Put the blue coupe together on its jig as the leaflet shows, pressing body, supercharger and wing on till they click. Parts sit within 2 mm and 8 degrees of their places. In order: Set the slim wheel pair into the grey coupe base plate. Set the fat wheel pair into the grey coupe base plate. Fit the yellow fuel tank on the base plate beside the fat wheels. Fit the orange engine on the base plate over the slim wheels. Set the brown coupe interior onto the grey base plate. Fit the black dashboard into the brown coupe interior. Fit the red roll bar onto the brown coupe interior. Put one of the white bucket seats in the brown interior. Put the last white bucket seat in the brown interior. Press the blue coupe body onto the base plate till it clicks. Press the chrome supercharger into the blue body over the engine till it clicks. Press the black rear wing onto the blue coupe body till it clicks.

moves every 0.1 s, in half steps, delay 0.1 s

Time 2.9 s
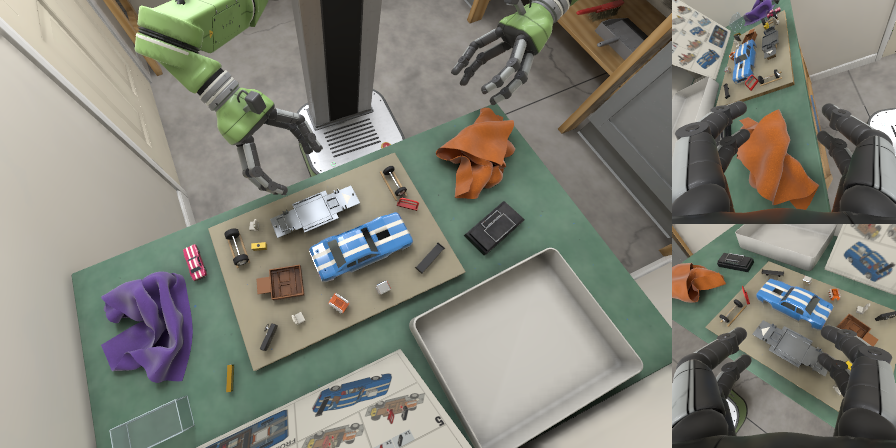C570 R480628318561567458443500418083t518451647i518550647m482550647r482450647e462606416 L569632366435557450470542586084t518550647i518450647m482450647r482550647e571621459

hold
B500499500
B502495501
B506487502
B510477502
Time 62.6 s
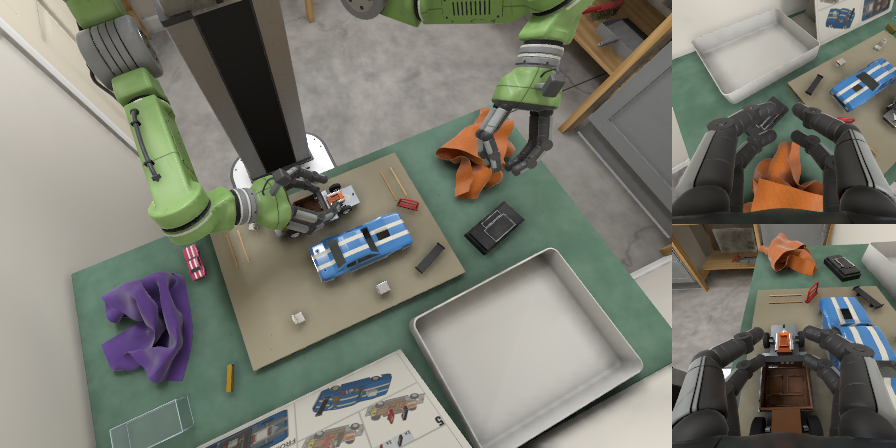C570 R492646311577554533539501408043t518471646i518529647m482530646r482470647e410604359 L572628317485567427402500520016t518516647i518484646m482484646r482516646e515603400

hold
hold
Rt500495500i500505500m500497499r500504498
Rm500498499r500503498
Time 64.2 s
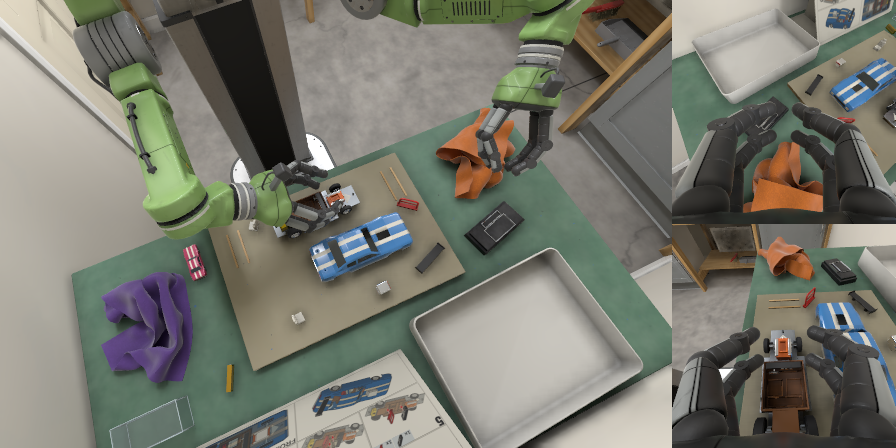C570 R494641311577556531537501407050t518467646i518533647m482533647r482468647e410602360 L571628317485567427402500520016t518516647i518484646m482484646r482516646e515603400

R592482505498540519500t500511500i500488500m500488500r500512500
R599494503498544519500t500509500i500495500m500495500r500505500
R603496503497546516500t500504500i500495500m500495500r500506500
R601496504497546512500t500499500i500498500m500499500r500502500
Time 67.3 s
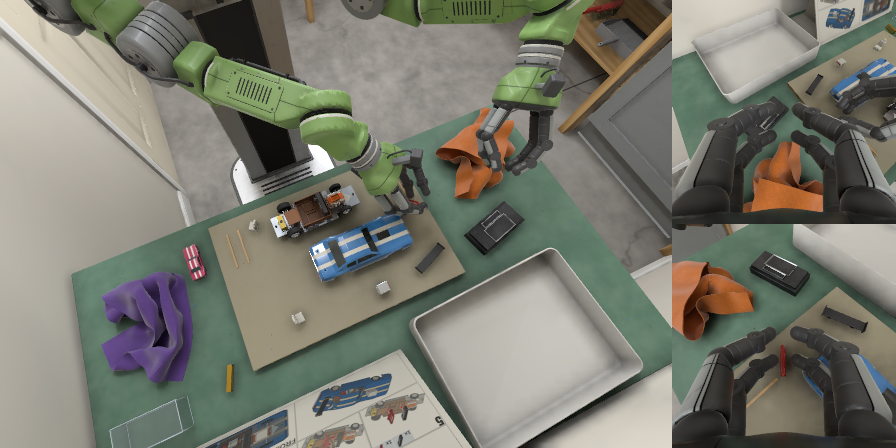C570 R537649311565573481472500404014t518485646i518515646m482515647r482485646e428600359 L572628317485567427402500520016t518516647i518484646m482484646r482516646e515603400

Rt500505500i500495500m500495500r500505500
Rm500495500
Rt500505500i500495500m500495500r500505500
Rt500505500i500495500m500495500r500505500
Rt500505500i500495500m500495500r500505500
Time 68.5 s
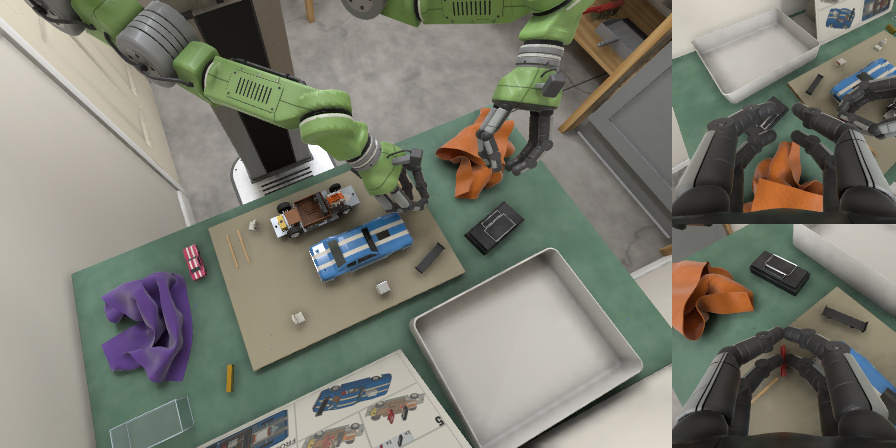C570 R537649311565573481472500404000t518494646i518507646m482508647r482492646e428600359 L572628317485567427402500520016t518516647i518484646m482484646r482516646e515603400

R496462500500502500500
R487442501500506500500
R472432499500512500500
R447444497500522500500
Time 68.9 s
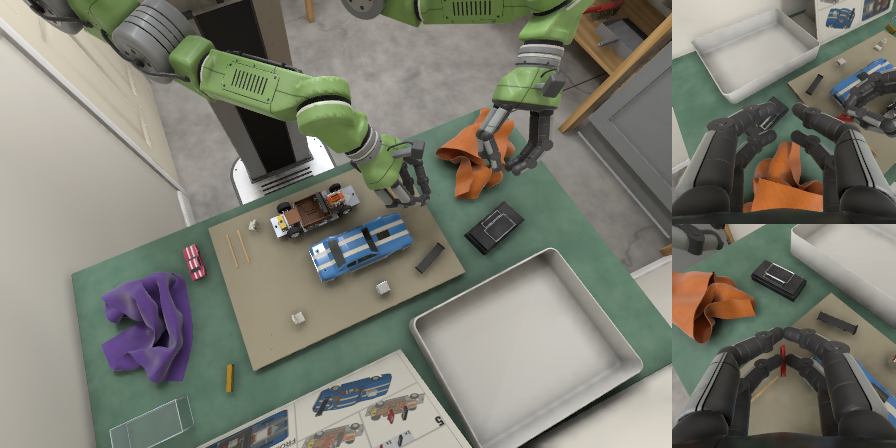C570 R536642311565573479470500405000t518494646i518507646m482508647r482491646e427598360 L572628317485567427402500520016t518516647i518484646m482484646r482516646e515603400

R424464495497534501500
R409484493497542503500
R404496491497544503500
R402502490499544502500
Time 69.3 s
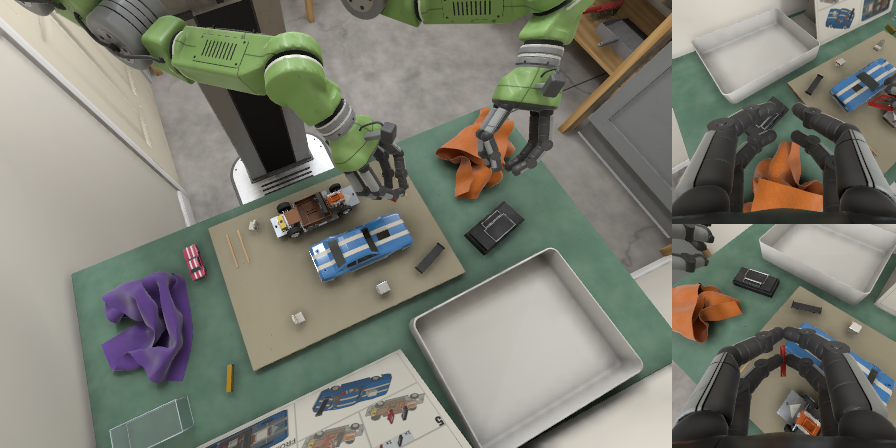C570 R521633309558573465449499414000t518493646i518507646m482508647r482491646e416596366 L572627317485567427402500520016t518516647i518484646m482484646r482516646e515603400

R404502491499546502500
R404502491498546504500
R404504491498546504500
R408506491498544504500
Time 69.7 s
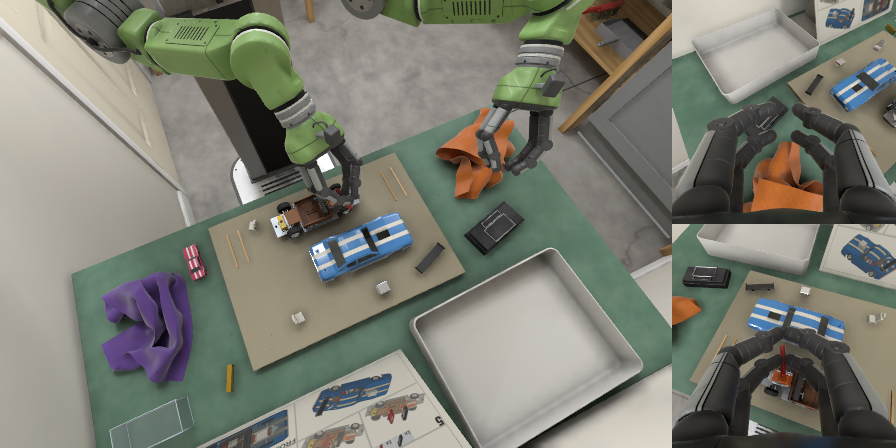C570 R500633306543573447424498435000t518493646i518507646m482508647r482491646e404599372 L572628317485567427402500520016t518516647i518484646m482484646r482516646e516603400

R416510492497540503500
R443522495497528503500
R470530498498514504500
R487522499
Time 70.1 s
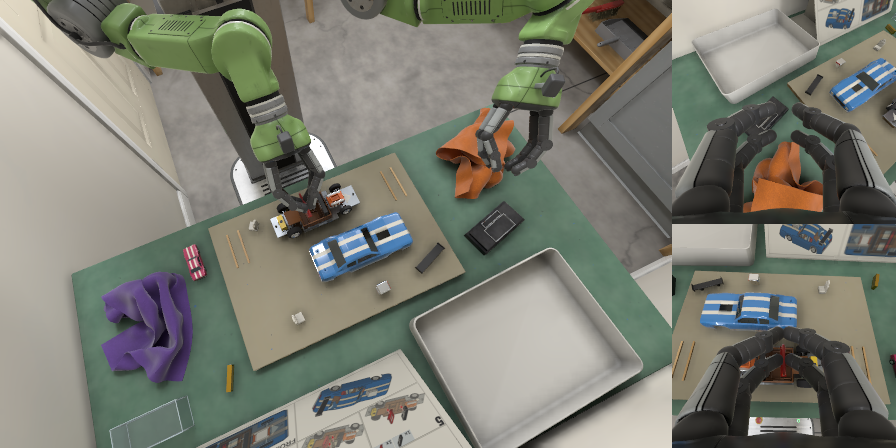C570 R483636304526573437410496457000t518493646i518507646m482508647r482491646e397599375 L571627317485567427402500520016t518516647i518484646m482484646r482516646e516603400

R496508500
hold
hold
hold
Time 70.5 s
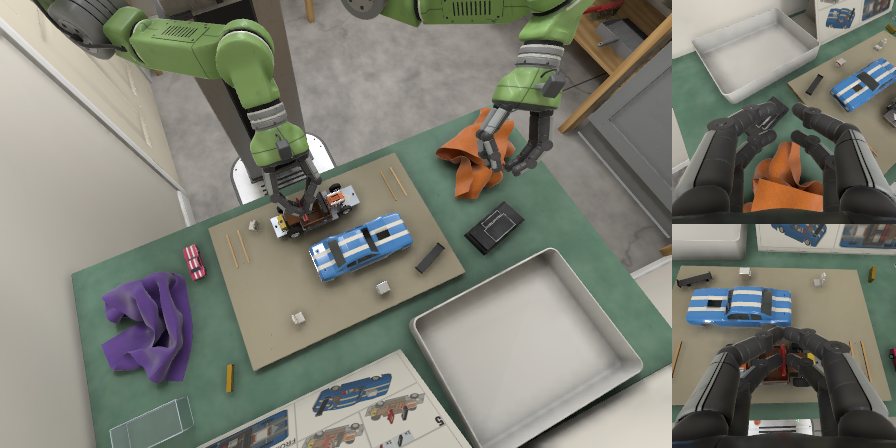C570 R482639304524573436409495459000t518493646i518507646m482508647r482491646e397599375 L572628317485567427402500520016t518516647i518484646m482484646r482516646e516603400

hold
R499510502
R499522502e501514498 Le500498500
R497522503e500518500 Le500496500
R497516503e500516500 Le500496500
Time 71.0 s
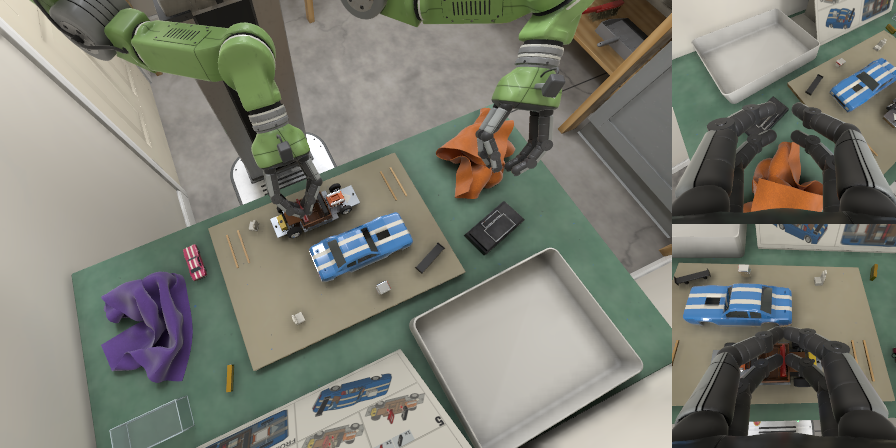C570 R482641304524573436409494459000t518493646i518507646m482508647r482491646e397601375 L572627317485567427402500520016t518516647i518484646m482484646r482516646e515603400

R497510501500500500500
hold
hold
R499498502
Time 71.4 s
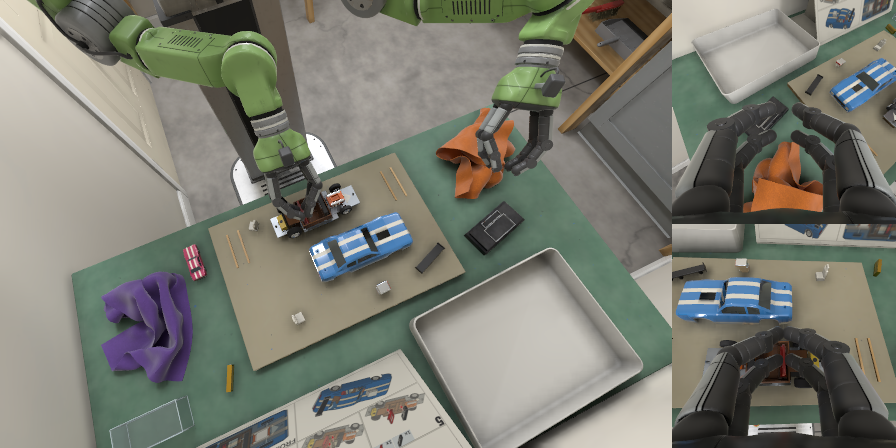C570 R482644304524573436409494459000t518493646i518507646m482508647r482491646e397603375 L571627317485567427402500520016t518516647i518484646m482484646r482516646e515602400

hold
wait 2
Rt500501499i500498498m500496498r500504498
Rt500497500i500502499m500500499r500500499
Rt500494501i500506501m500505500r500496500
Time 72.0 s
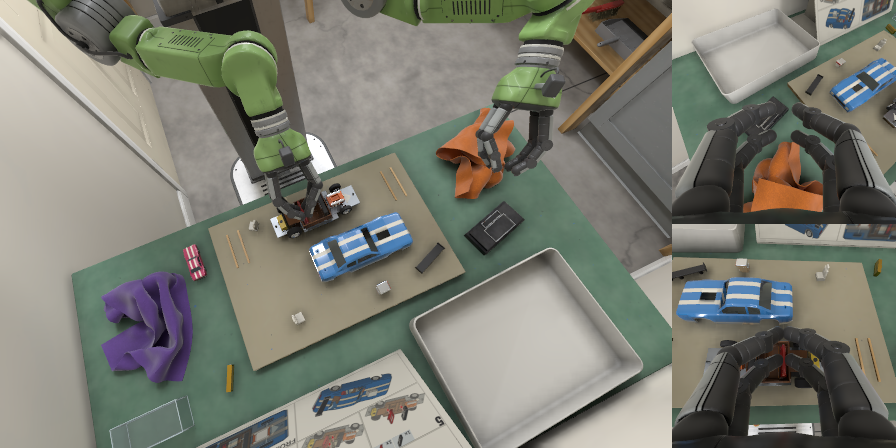C570 R482644304524573436409494459000t518493646i518507646m482508647r482491646e397603375 L572628317485567427402500520016t518516647i518484646m482484646r482516646e515602400

Rt500493501i500508501m500506500r500494500
Ri500506501m500506500
Rm500503500
hold
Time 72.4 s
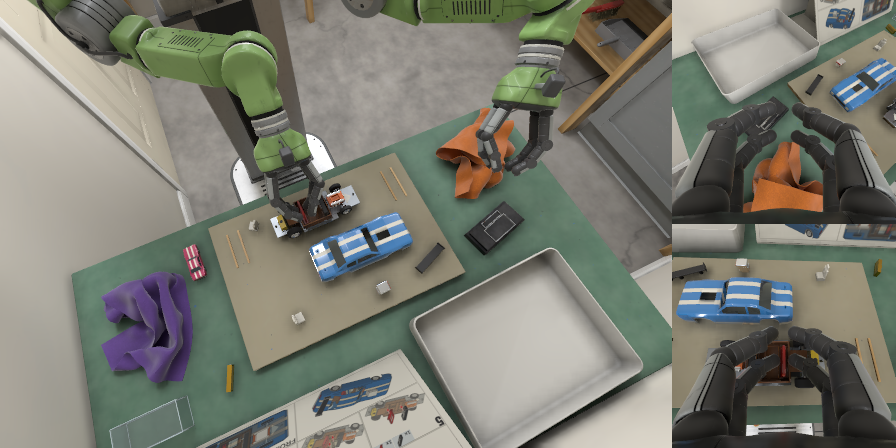C570 R482644304524573436409494459012t518486647i518514646m482514646r482486646e397603375 L572628317485567427402500520016t518516647i518484646m482484646r482516646e515602400

hold
R496480498 L481500489501504498500t500501500m500499500
R493462491504498502500 L460502476503510497500t500503500i500498500m500498500r500502500
R480462461517494507500 L439506460506514496500
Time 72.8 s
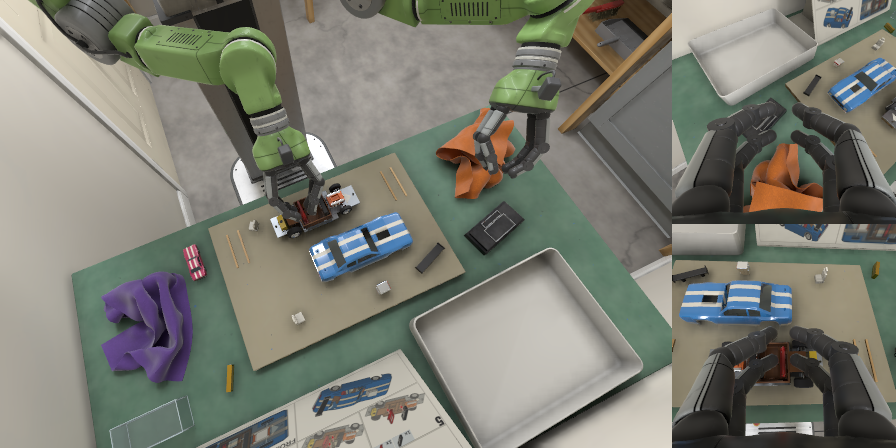C570 R482641304524574437409494459013t518486647i518514646m482514646r482485646e397602375 L569628315484568428402501522016t518516647i518484646m482483646r482516646e515603400

R466472428528488512500 L422508449506518496500i500497500m500498500r500503500
R458478410531484513500 L412510442507522494500t500502500i500497500m500497500r500503500
R454482406532482512500 L410510441507522494500t500502500i500497500m500497500r500503500
R449484406529480513500 L411510440507522494500t500502500e490504472
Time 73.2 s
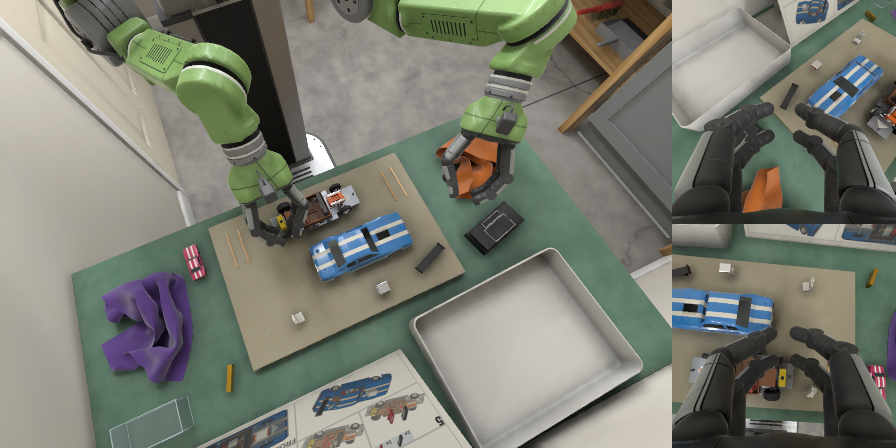C570 R475636288522586455414496450013t518486647i518514646m482514646r482485646e405600370 L552630304477572434407503536023t518519647i518480646m482481647r482520646e512603396

R443484410525480513500 L410510441509522495500e493504466
R435482418517480507500 L410510441507524494500t500501500m500499500
R428484425508480501500 L410510441506524496500
R419486436498478495500 L409508443505524498500
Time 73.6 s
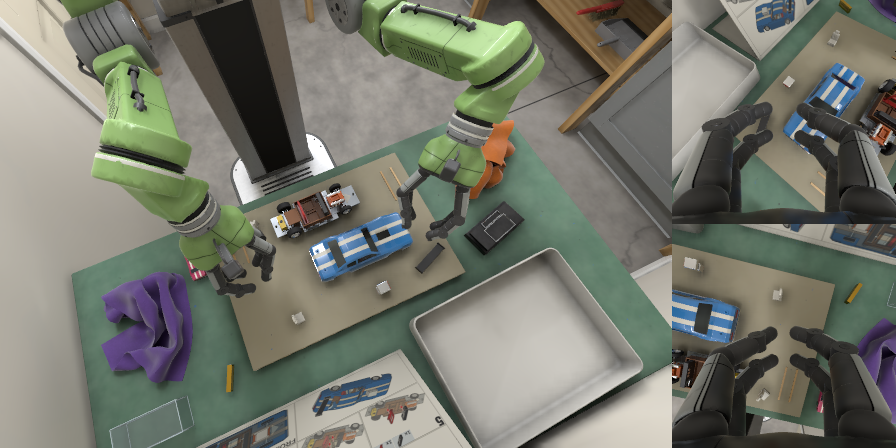C570 R462633269522594473423500436013t518486647i518514646m482514646r482485646e414595354 L533633290470577444414504551026t518521647i518479646m482479647r482521647e510603390

R410486446490476489500 L409508443503522499500
R404486454482478481500 L409510443503522499500
R401486462478478475500 L409510443503524499500
R402490471474478469500 L412510442502524501500
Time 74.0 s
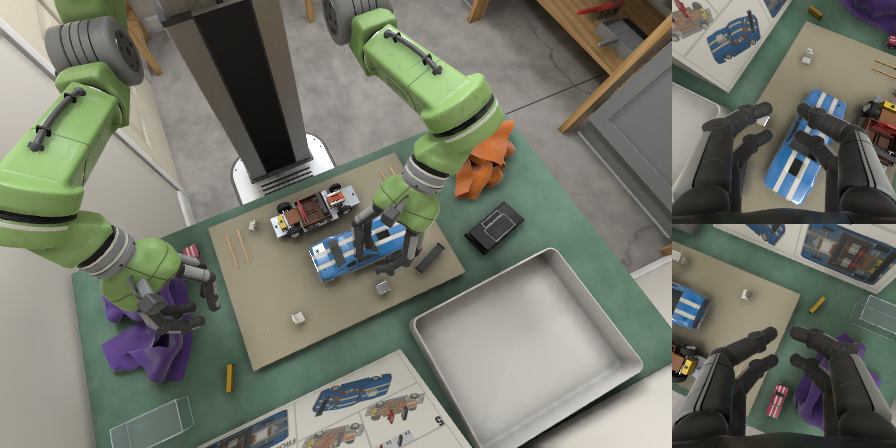C570 R440630256539587469437501423013t518486647i518514646m482514646r482485646e406596349 L510636276461579454426503567026t518521647i518479646m482479647r482521647e507600376

R407490477472480464500 L412510440502524501500
R423492486475484467500 L412510440503524499500
R446494494480488476500 L412510440503524499500
R474498500490494487500 L415510444502522501500
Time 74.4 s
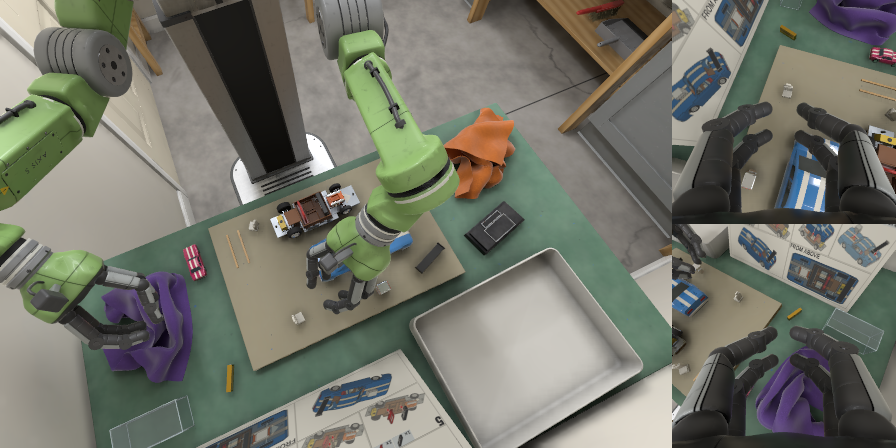C570 R425628252560570462446501416013t518486647i518514646m482514646r482485646e400599351 L493639264454581463438501578026t518521647i518479646m482479647r482521647e505597365

R493500501 L423510447500520500500
R501498503500500500500 L441512461500516500500
L464512478500510500500
L484506491
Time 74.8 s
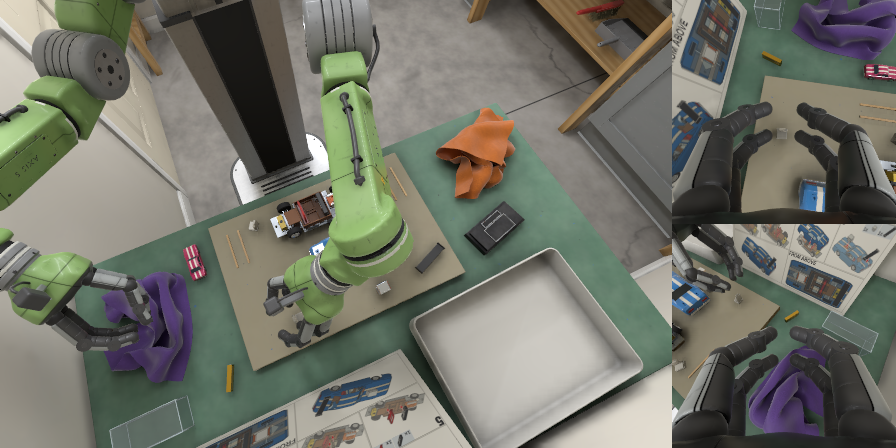C570 R423628252564567462448500415013t518486647i518514646m482514646r482485646e399600351 L477642254449581472450499587026t518521647i518479646m482479647r482521647e500589349

hold
Re498550488
Re498550488
Re498550488
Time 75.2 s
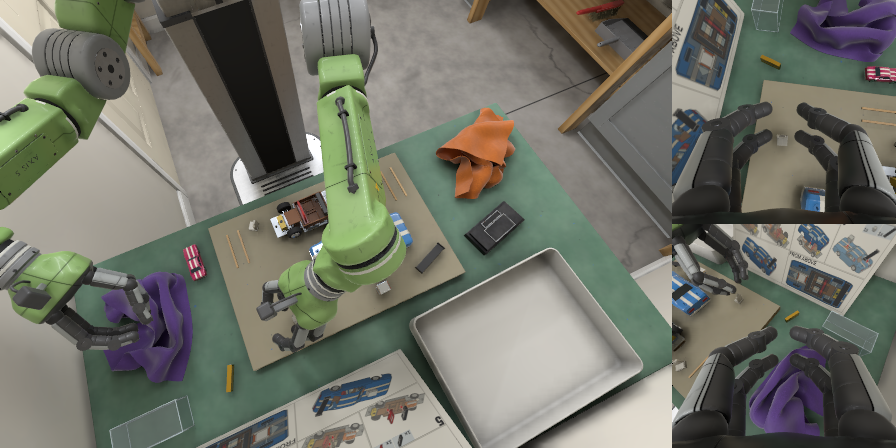C570 R423628252564567462448500415013t518486647i518514646m482514646r482485646e399600351 L476642253449581471450500587026t518521647i518479646m482479647r482521647e500589348

hold
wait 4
R503498503 L503498503
R505496504 L505498504
R505496504
